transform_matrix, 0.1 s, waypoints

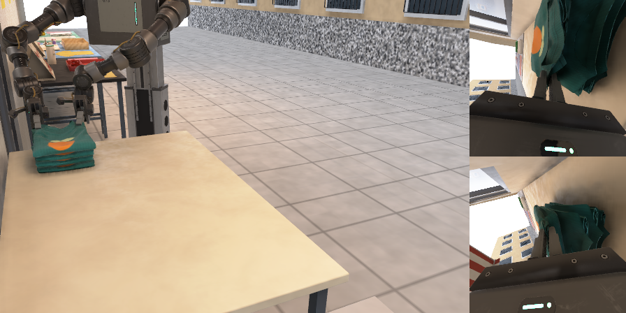R 725 -82 106, 75 55 -38, -30 -22 -93, 7. L 640 35 105, 86 34 -37, -34 -14 -93, 7. Base. Camera 2044 908 583, -92 -17 -36, -19 98 1
right matrix: 0.591 -0.303 0.748 0.725 -0.807 -0.223 0.547 -0.082 0.001 -0.927 -0.376 0.106; gripper: 0.007
left matrix: 0.368 -0.345 0.863 0.640 -0.930 -0.143 0.339 0.035 0.006 -0.928 -0.373 0.105; gripper: 0.007
base: 0.000 0.000 0.000

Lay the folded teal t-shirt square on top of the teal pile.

right matrix: 0.591 -0.304 0.747 0.717 -0.807 -0.225 0.546 -0.088 0.002 -0.926 -0.379 0.088; gripper: 0.005
left matrix: 0.368 -0.348 0.863 0.632 -0.930 -0.144 0.338 0.029 0.007 -0.927 -0.376 0.089; gripper: 0.000
base: 0.000 0.000 -0.001
